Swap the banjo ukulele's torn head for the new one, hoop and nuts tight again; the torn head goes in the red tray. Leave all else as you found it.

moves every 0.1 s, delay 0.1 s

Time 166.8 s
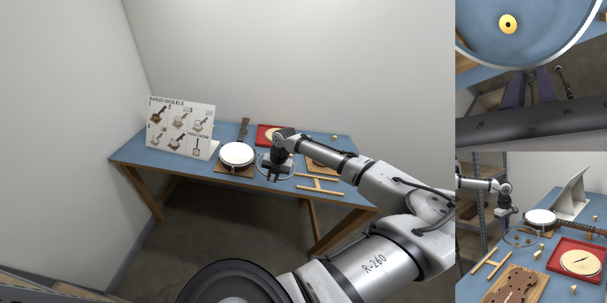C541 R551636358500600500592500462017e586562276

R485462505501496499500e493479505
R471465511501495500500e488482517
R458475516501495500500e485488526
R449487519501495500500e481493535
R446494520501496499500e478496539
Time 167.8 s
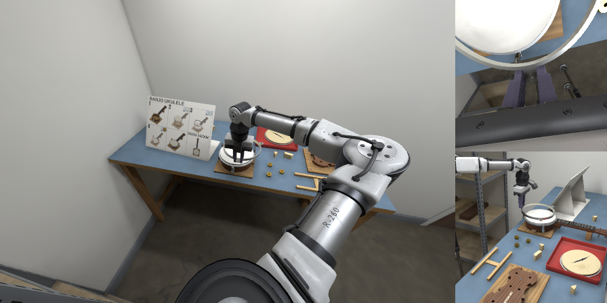C541 R511621372501600500597499476017e569553301

R492517503
R499512500
hold
hold
hold
R499504503
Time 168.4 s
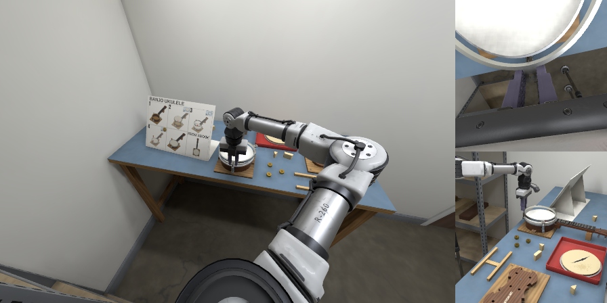C541 R508627373500600500598500478017e567558305

R498509505502501500500e497502504
R498510504e498503503
R499508502e499502502
R500507501e499503502
R500507501500500500500e499503502
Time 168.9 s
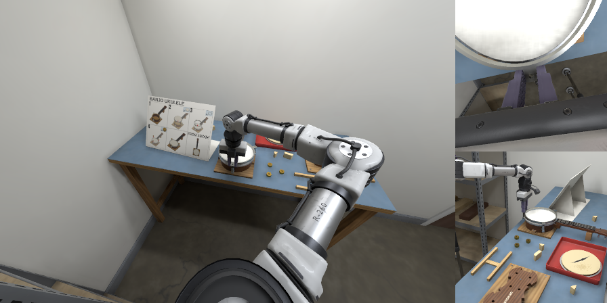C541 R507630375500600501597500477017e566559307

R500506501e499503502
R500504501e499502502
R500503501
hold
hold
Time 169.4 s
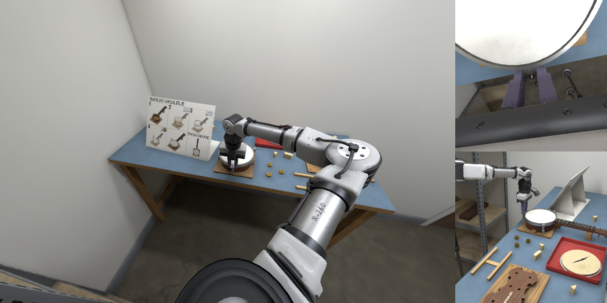C541 R507633374500600502597500478017e566560307

R499502501499500500511
hold
hold
hold
R500501501
hold
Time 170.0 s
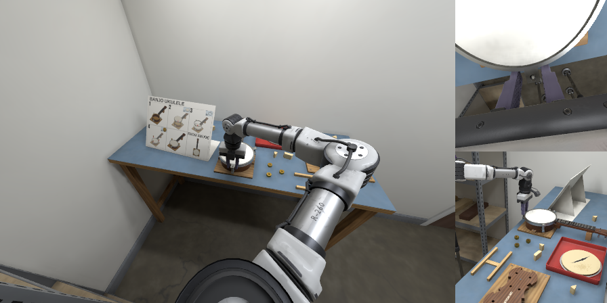C541 R507633374501600501597500478029e566560307

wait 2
R500498499
R500495498
R500490497
R500485498
R500480498
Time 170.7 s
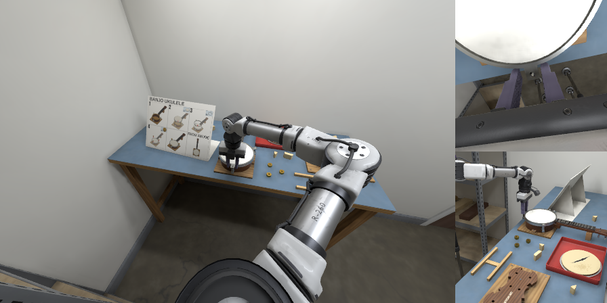C541 R507631374500600501597500478028e566559307

R501478499500497501512
R509479499500480501500e503491493
R519482500500462500500
R529488500499450500500
R536496500499446500500e516511485
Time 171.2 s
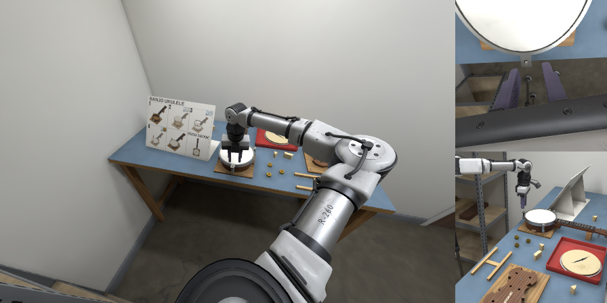C541 R511621373500600501600500504040e568556303

R540500500499444500500e517512483
R540500500500444501500e516511483
R540500500500444501500e514511484
R540501501500443500500e513511484
R540502501500443500500e511510486
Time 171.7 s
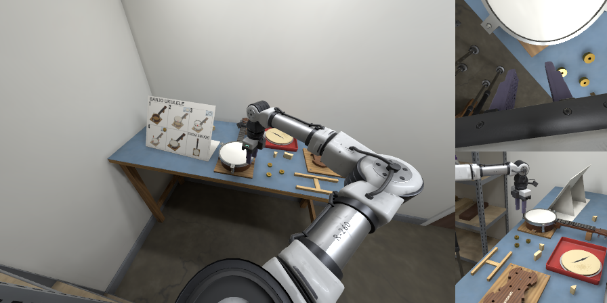C541 R530620373499600501553500585040e576562295

R539506500500444500500e510512488
R536513500500444500500e510514487
R531521500500444500500e508518491
R523529501500445500500e506520494
R515534500500447500500e504522497
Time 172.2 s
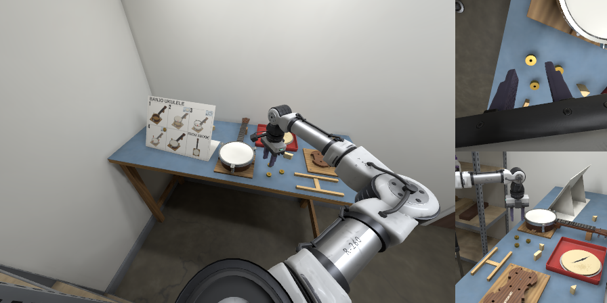C541 R550625373500600501457499590040e582569288

R507531500500454500500e502518499
R503525500500464500500e501512499
R500514500500479500500
hold
hold
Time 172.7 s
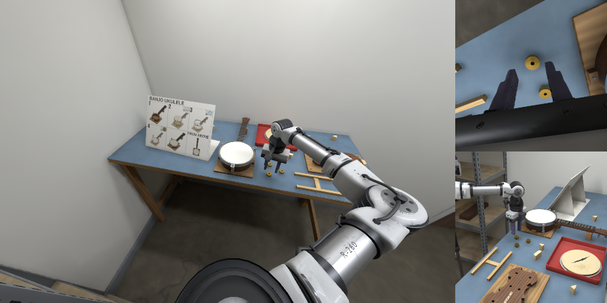C541 R554638373500600500408500540040e583576288

R500500500
R500502501501500500496
R499509501
R499516501500501500494
R499520501
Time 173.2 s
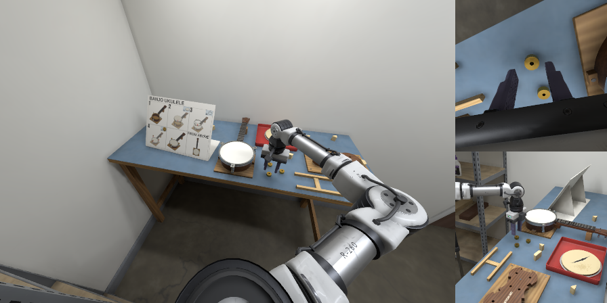C541 R554639374500600501408500539040e583577287

R499519501
R499515501
R499510500
R500505500
R501501500500500500466
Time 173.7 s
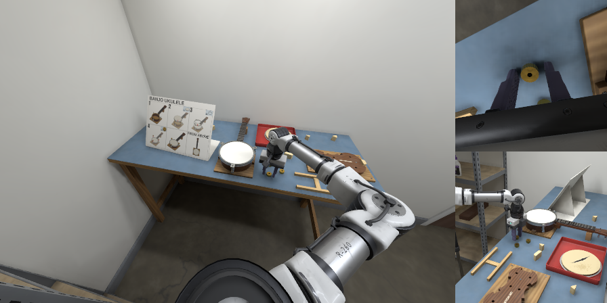C541 R553648374500600501408500540034e582582288

hold
hold
hold
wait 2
R500487500500495500500
R499472500500491500500
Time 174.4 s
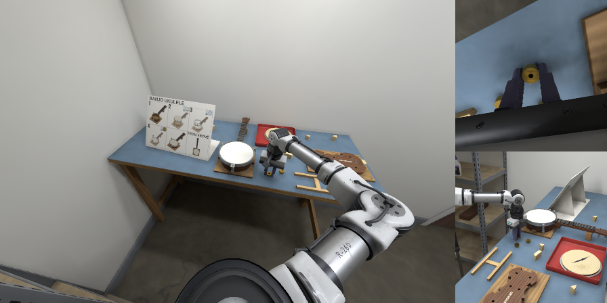C541 R553648374500600501408500540022e582582288

R498456499500487500500e500474499
R494449499500484500500e498471502
R480448500500481500500e495471505
R463455500499479501500
R448470500499478500500
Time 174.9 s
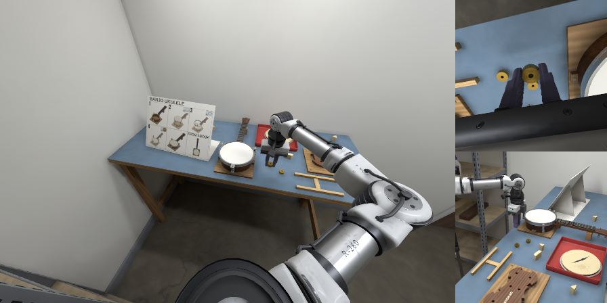C541 R550627374500600501401500517022e582571289

R439486500500479500500e484493524
R434497500500479500500e481496527
R436500500500480500500e479497528
R444504500500482500500e480503526
R456508500500485501500e483505521
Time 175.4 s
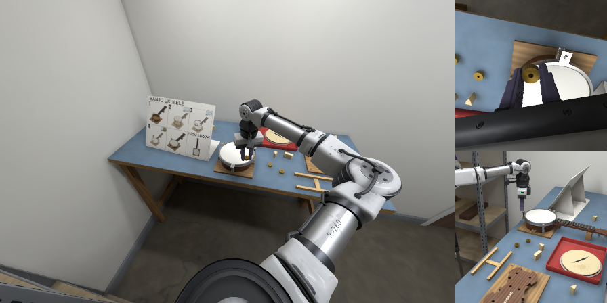C541 R519619374501600501402501479022e573567301

R475515500500489501500e490509513
R490518500500492501500e497510505
R498513499
R500505500500498500500
hold
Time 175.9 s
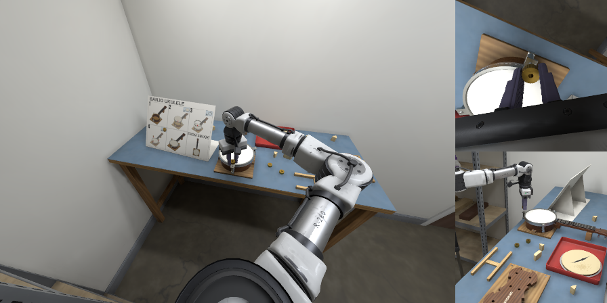C541 R507626374500600501408500461022e568571307

hold
R500503500500501500500
R500506500
R500506500
R500504500
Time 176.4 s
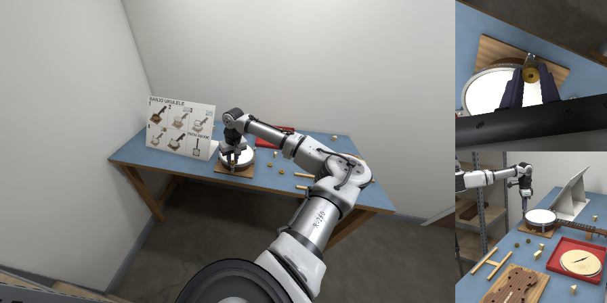C541 R507627374500600501408500461022e568572307

R500504500
R500504500
hold
hold
R500503501499525499500e499498501
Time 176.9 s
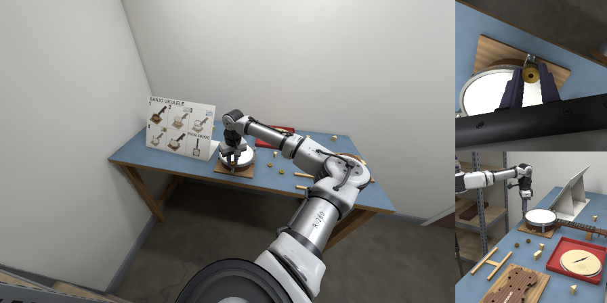C541 R507628374500600501408500461022e568572307

R501503501500550499500
R500503501500562499500e500494499
R500503499501563500500
R500503499500564499500e500495499
R500503498500564499500
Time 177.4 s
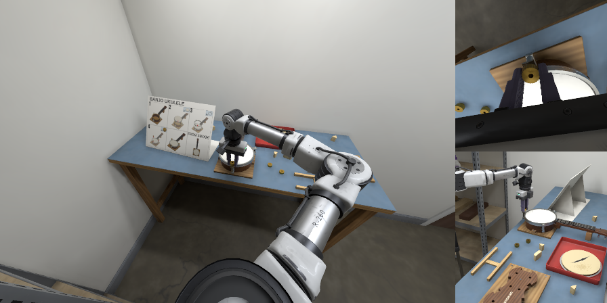C541 R507628374500600501412500547022e568570308

R500503498500564499500e500494499
R500503498501564500500
R501504498500564500500e501494498
R502504498500564500500e500491498
R502504499500564499500e499491499
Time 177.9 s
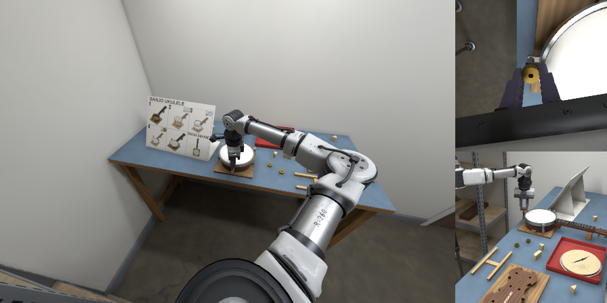C541 R507629374500600501504499600022e568568307

R502504499500564499500e499493499
R500501500500564499500e498492500
R500501501500564499500
R499501501500564499500e497492501
R499501502501563499500
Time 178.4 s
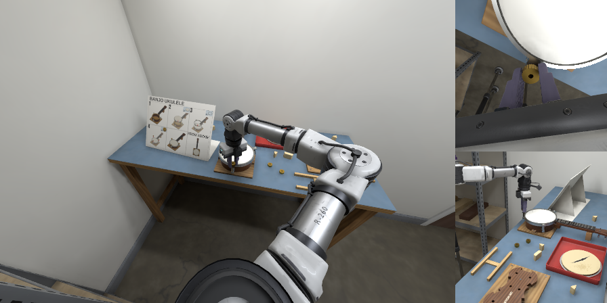C541 R507629373500600500592500539022e568563306

R499502501501563499500e497489500
R499502501501563499500
R499502501501563499500e496487500
R499501501500563499500
R499501501500564498500e494486501
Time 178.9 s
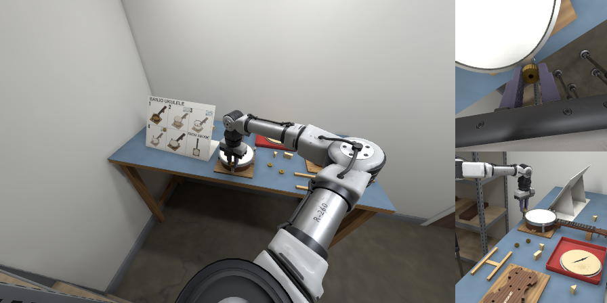C541 R507629373499600500575501434022e567559306

R499500501500564498500
R499498501500563498500e493484500
R499497501500559499500
R499496501500538499500
R499496501500515499500
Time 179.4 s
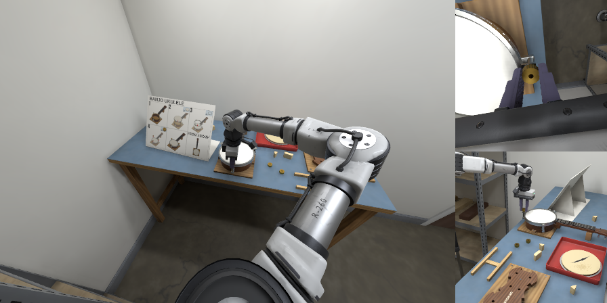C541 R507629373500600500478500403022e564552306

hold
R499496501500500500500
hold
R499498501
R499500501500500500510
Re499497500
hold
